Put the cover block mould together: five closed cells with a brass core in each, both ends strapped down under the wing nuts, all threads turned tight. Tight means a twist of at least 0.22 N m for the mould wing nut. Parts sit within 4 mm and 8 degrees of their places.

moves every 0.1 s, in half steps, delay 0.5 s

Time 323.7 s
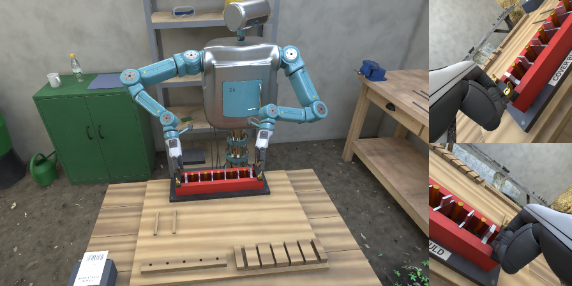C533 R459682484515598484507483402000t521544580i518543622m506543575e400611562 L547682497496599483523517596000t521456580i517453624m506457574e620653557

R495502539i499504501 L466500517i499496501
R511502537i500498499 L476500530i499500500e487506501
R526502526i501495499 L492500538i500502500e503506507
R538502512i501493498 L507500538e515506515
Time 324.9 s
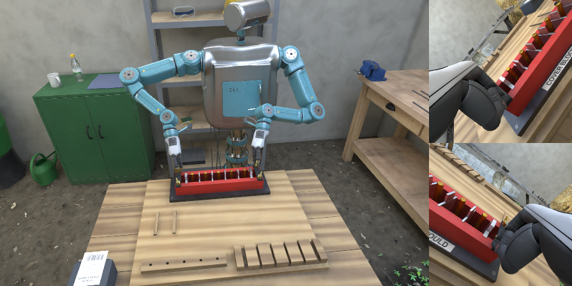C533 R460682489515598484506483402000t521544580i518544623m506543574e399611564 L543682499496598483523517596000t521456580i517451625m506457574e618655557

R460504519 L466500482i499495502
R472504531 L461500495i499495502
R492502538 L461500514i499496501
R510502539 L469500530i499498501
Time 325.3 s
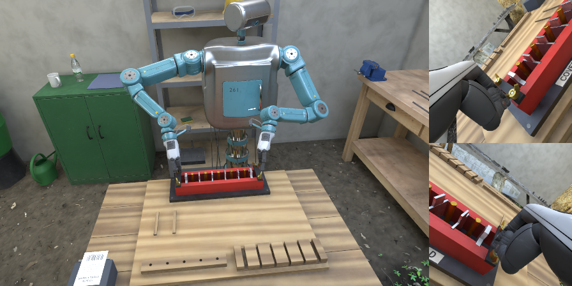C533 R457682483516598484507483402000t521544580i518544623m506543574e400610562 L546682493496599483522517596000t521456580i518459622m506457574e619653556

R527500528 L486500539e499506507
R537500515 L504500540i500499500
R540500496i501495498 L522500532i500502499
R536500483i501495498 L533500521i500502499
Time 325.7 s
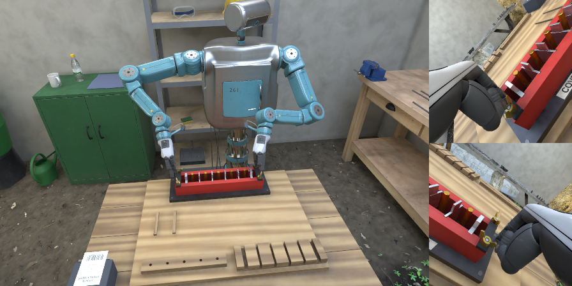C533 R451682488515598484506483402000t521544580i517549625m506543574e398607568 L540682491497599483522517596000t521456580i517453624m506457574e613654553

R524500468i501497498 L538500502
R510498461 L538502486i500504499
R491498463 L529502471i500504499
R475500471i499503502 L516500461i500503499
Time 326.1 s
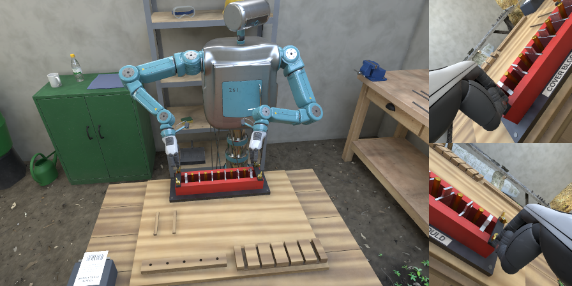C533 R456683492515598484506483402000t521544580i517546624m506543574e398608568 L539682498496598483523517596000t521456580i516448626m506457574e613655555

R463502485 L498500460
R458502498 L481500465i499497501
R457506516 L469500478i499494502
R465508530 L464500491i498493502
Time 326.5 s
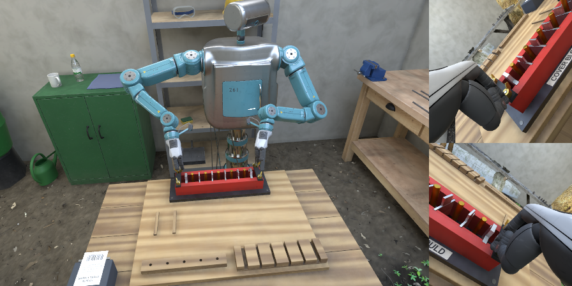C533 R460682485515598484507483402000t521544580i519538620m506543574e400611562 L546683497496599483523517596000t521456580i518454624m506457574e620654557

R480510539 L467500503i499494502
R501506539 L478500509i499494502
R513502527 L489500509i499494501
R516502517i501495498 Li500503499
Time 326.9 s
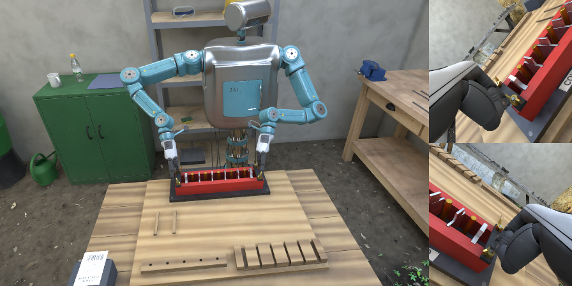C533 R455682483516597484507483402000t521544580i519540621m506543574e400610563 L545683491496599483522517596000t521456580i518458622m506457574e618653555

Li501506498
Ri501493497 Li501508498
Ri501492497 Li501509497
Li502510496
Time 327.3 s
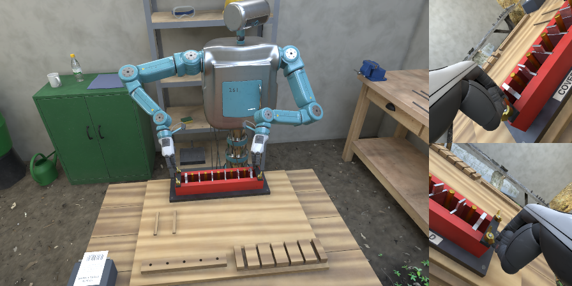C533 R452682490515598484506483402000t521544580i517546624m506543574e397608569 L540683491497598483522517596000t521456580i516447626m506457574e613654553

R505500507i502492496 L502498504i502511496
R502498504i501494497 L505496502i502511496
R498492501 L510490498i502512495
R499478498i501495498 L509476501i502513495e509486490
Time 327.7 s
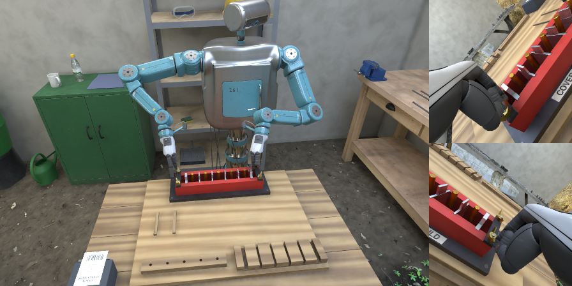C533 R453683491515598484506483402000t521544580i517547624m506543574e397608569 L539683491496598483522517596000t521456580i516447626m506457574e612654553

R501464502 L503464503i502513495
R504466505 L494466507i501507497
R507476506i499503502 L490474506
R506488504i499507503 L493486503i499494503
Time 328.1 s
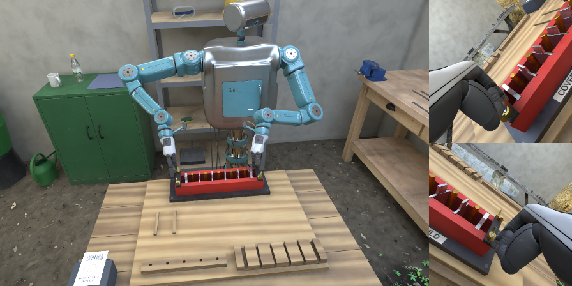C533 R452682490515598484506483402000t521544580i518542622m506543574e397607569 L540682490496599483522517596000t521456580i517450625m506457574e613653553

Li498491504
Ri499505502
Ri499503501
hold
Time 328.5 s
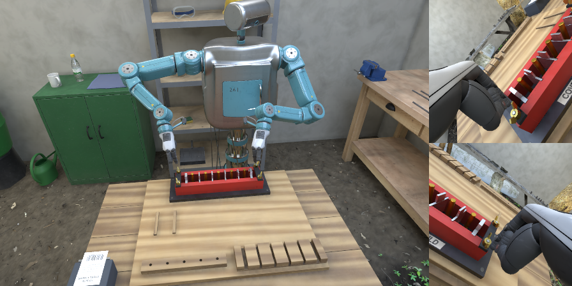C533 R453676491515598484506483402000t521544580i519539621m506543574e397606571 L540676491496598483523517596000t521456580i519461620m506457574e613651551

L500500500t499500508i499490503m500500504
Lt498508528i498475505m499495522
Lt496531542i500454503m498472543
Lt495549534i503456499m497448543
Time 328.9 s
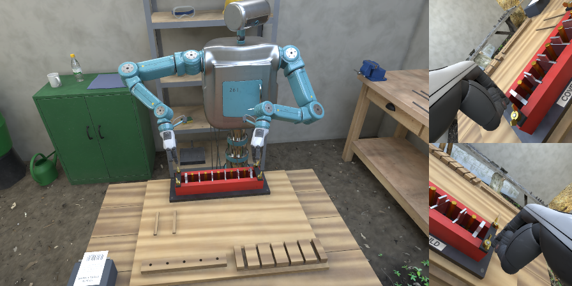C533 R454675491515598484506483402000t521544580i518547624m506543574e397605571 L539675492496598483522517596000t521456580i518454624m506457574e613651550

Lt496548516i505464496m498448527
Lt498528502m501467508
Lt499513498m501482501
hold
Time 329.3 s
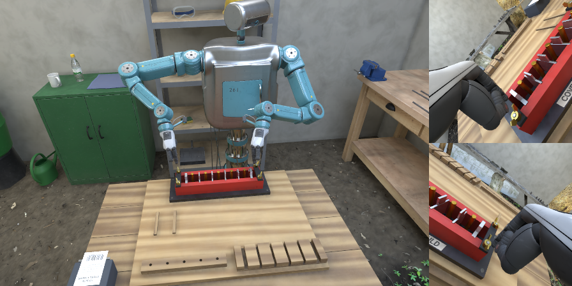C533 R454675491515598484506483402000t521544580i518546624m506543574e397605571 L539675492496598483522517596008t519464608i516430629m505452598e613651550

hold
hold
Rt500500508i499510503m500500504
Rt498492528i498525505m499502520
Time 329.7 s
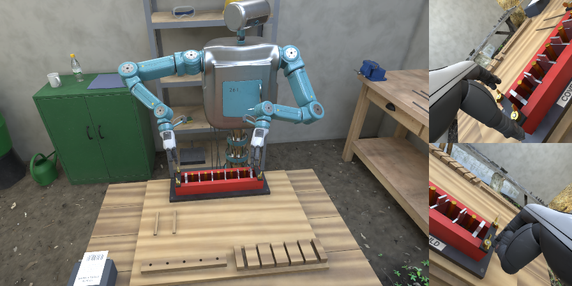C533 R454675491515598484506483402000t521544580i518546624m506543574e397605571 L539675492496598483522517596096t515510624i521397625m504399625e613651550

Rt496469542i498545502m498522541
Rt495451534i503548498m498555544
Rt496452516i503530497m499553529
Rt499472502i502520496m500537509
Rt500487498i503508498m500519500
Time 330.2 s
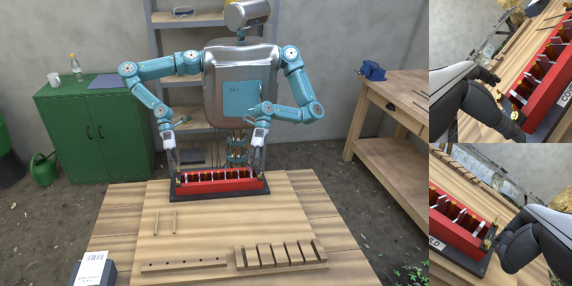C533 R454675491515598484506483402000t521544585i517551626m506543577e397605571 L539675492496598483522517596096t515512623i521396625m504394626e613651550

hold
hold
R502500499501494502500t500502501i501497501m500496500 L501500502502498499500t500498501i500502501m500502500
R502500499501486502500t500508501i500491501m500490500 L501500502504496498500t500492502i500508501m500508500
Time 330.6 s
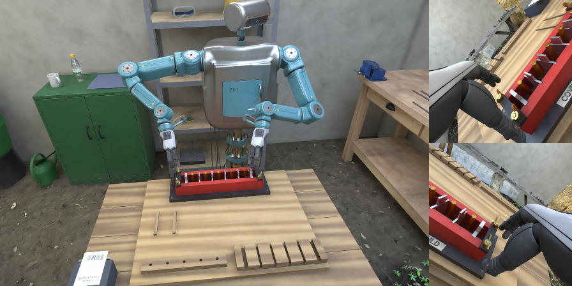C533 R454675491515598484506483402086t515495625i518599626m504593626e397605571 L539675492496598483522517596096t515512623i521396625m504394626e613651550

R503500497502476504500t500512501i500486501m500488500 L503500501504496500500t500489501i500511500m500511499
R503500497500468506500t499513501i500488500m500488500 L503500501503496501500t500487501i500511500m500511500
R503500497501466508500i500490499m500488500 L503500503504496500500i501509499m500512500
R503500497503464507500i500489500m500488500 L503500503506494498500i501511500m500512500
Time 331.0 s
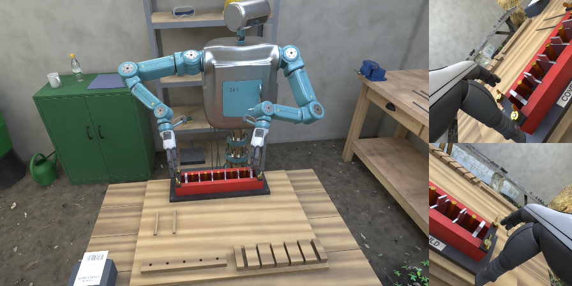C533 R454675491515598484507483402096t516488623i521605624m504606625e397605571 L539675492496599483522517596096t515512623i521396625m504394626e612651550

R505500496502464506500t500502498i500488500m500488500 L503500503506492498500t500497498i500511500m500512500
R504500494500464506500t500507499i500488500m500488500 L503500503506492500500t500493499i500512500m500512500
R503500497501464508500t500509500i500495500m500494500 L505500502506492500500t500490500i500510500m500512500
R505498496501462508500t500511500i500495500m500495500 L506500504508492499500t500489500i500505500m500505500
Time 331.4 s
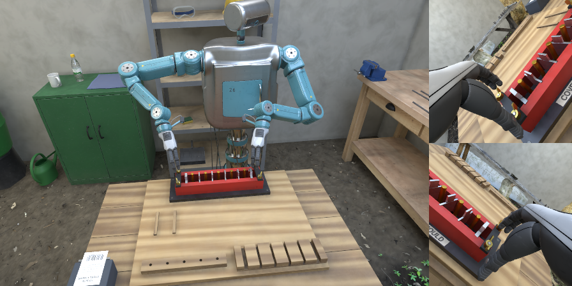C533 R454675491514598487523484404078t515499626i521591626m504593625e397605571 L540675492497599485520515597081t515502625i521408626m504405625e612651550

R505500496501462508500t500511500m500497500 L505500502508492499500t500489500i500503500m500504500
R505500496501462508500t500500499i500498500m500499500 L503500503506494500500t500499500i500502500m500501500
R506500498503464507500t500503499i500495499m500497499e509498475 L503498503506494500500t500497499i500505499m500504499
R506500498503464507500t500504500i500499500m500499500 L504498505506494500500t500497500i500501500m500501500
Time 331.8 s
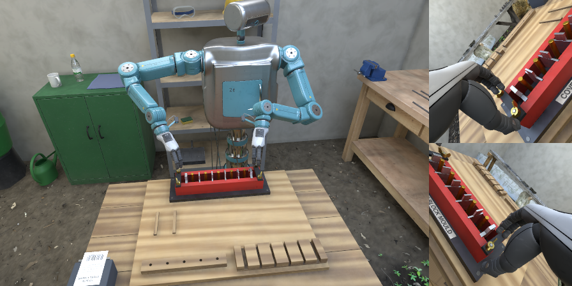C533 R455675490512599493550488414053t515508625i521576625m504576625e397605568 L541675493498599490514510598055t515492624i521423625m504422625e610651549

R505498496500462506500t500504500i500499500 L503500503504494500500t500497500i500501500
R505500496500464506500t501506500i500497500m500498500 L503504501504494498500t500494500i500502500m500501500
R505500496500466506500t500500501i500501500m500501500 L503506501t500499500i500499500m499500500
R504502498502468506500t500501500m500501500 L503506501502498499500t500499500i500498500
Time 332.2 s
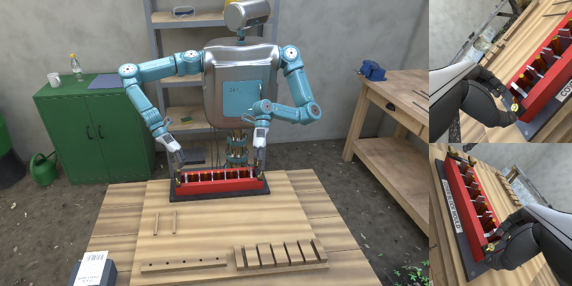C533 R456675489508600496570492429041t515517624i521573625m504573625e398605565 L542675494499600495510505599041t515483625i521427625m504427625e609651549

R502506499502478506500m500501500 L503506501m500499500
R502510499502488504500 L500506500503498501500
R500508500501494502500 L500504500
R500504500
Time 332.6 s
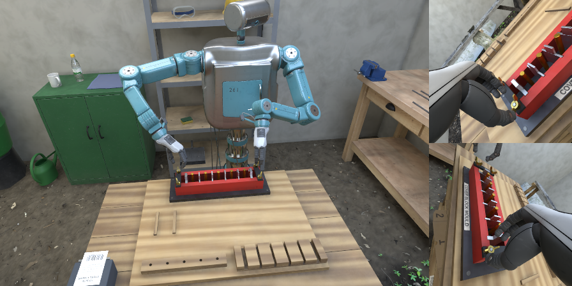C533 R457675489504600499586496449036t515520624i521570625m504572625e401606559 L542675494500600498505502600036t515480624i521430625m504428625e607651548

hold
hold
hold
hold
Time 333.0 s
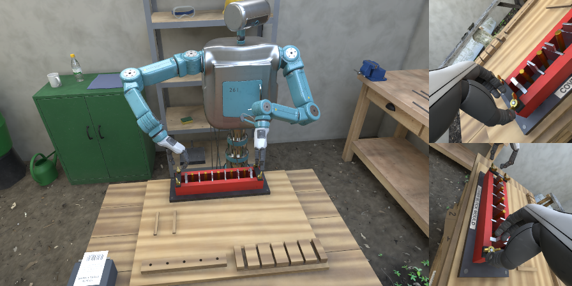C533 R457676489500600500594500465036t515521624i521572625m504573625e403607555 L543677495500600500504500600036t515479624i521428625m504428625e607652548

R499512498498502501500t500505500i500495500m500495500 L500512500499492498500t500495500i500505500m500505500
R497524499498504501500 L500524500499484498500
R497528499i500495500 L501528502500482500500t500495500
R499526498500502500500t500504500i500495500m500495500 L500526500500486500500t500496500i500505500m500505500
R502516499i500495500 L500516500t500496500
R500506500500502500500t500504500i500495500m500495500 L500506500t500496500i500505500m500505500
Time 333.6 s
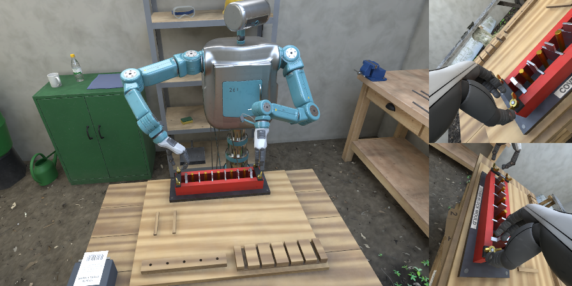C533 R457677488500600500594500466036t515522624i521572625m504572625e403608554 L543677494500600500503500600036t515479624i521428625m504428625e607652549

R500500500t500504500i500495500m500496500 L500500500500502500500t500496500i500505500m500505500
R500500500500502500500t500504500i500495500m500495500 L500500500500504500500t500496500i500505500m500505500
R500500500500506500500t500504500i500495500m500495500 L500500500500506500500t500496500i500501500m500505500
R500500500500510500500t500504500i500495500m500501500 L500500500500508500500t499500500m500505500
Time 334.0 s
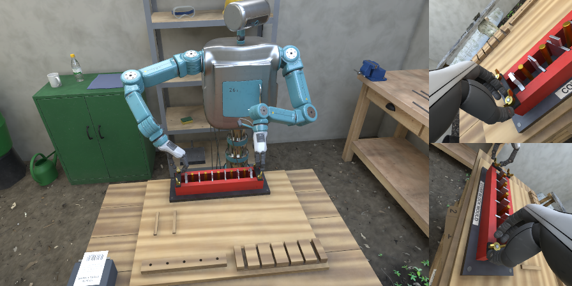C533 R457683488500600500593500464023t515527624i521565625m504566625e404609554 L543682495500600500492500600023t515473624i521434625m504434625e604654550

R500500500500520500500t500499500i500495500m500501500 L500500500500520500500t500501500i500499500m500505500e522490495
R500500500500530500500i500494500 L501500497500532500500m500505500
R502500499498536501500t500502499i500498499m500498499 L501500497500538500500m500505500
R502500499498536501500t502516495i499493496m500494497 L501500497500538500500t499492498i500506498m500501499
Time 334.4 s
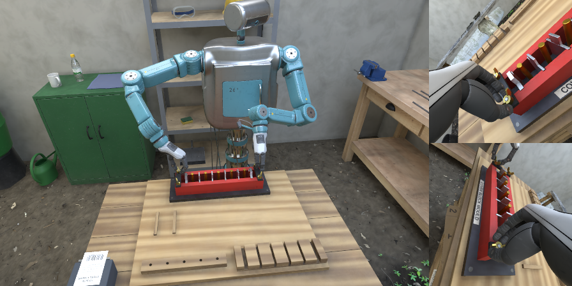C533 R457683488500600500593500462014t516531624i521559625m504561625e404609554 L543683495500600500494500600014t515469625i521438626m504440625e605654551

R501500497500536500500t505529489i499486493m500490496e496490506 L501500497500538500500t500478493i499514495m500504497
R501500497500536500500t507536484i498481490m501486494 L499500498500538500500t501467486i499522491m500507495
R501498497499538498500t506532485 L501500497500538500500t501467485i499523490m501508496
R502498495499538498500i498489495m501485494 L500498496501540502500t501470486i498524490
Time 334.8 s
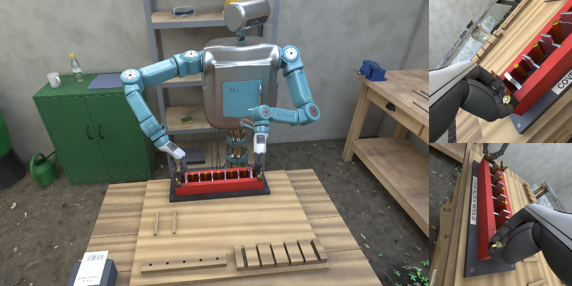C533 R457683488500600500587500450013t515531625i521555626m504563626e403609556 L543683494501600500507500600014t516470625i521437626m504446625e609653550

R504498494500538500500i498491495m500484493 L498498496501540502500
R504498494500538500500t508531485i498492496 L496498500501540502500m500503498
R502498495500538500500 L494498502500540500500t503471486
R502498495500536500500 L494498502500540500500
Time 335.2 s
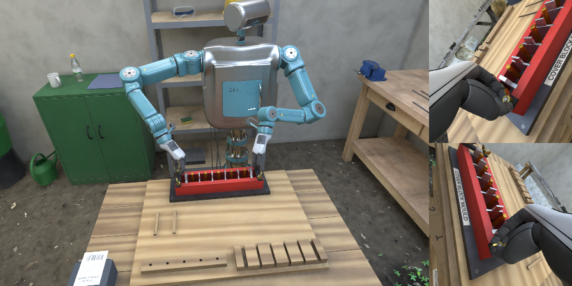C533 R457683488499600500569500427003t513537623i522547622m504562625e401607559 L543683494501600500537500593004t517464623i522438625m504452622e616649550

R502498495500538500500 L494498502501540502500i489523489
R501498493499538498500 L495498504501542502500
R501498493499538498500 L494498502501542502500
R501498493498536501500t511532484i497495497m500483492 L496500500502540499500
